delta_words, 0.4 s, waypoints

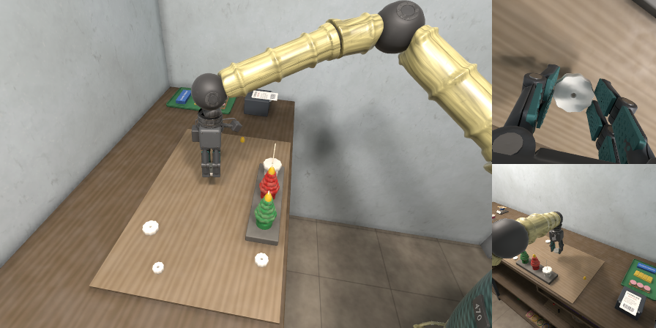R -76 514 611, -1 100 0, 6 0 -100, 47. Camera 607, 3 64 77, 100 -5 0

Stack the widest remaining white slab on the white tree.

R right 132 up 87 away 28 cw 10 close 10
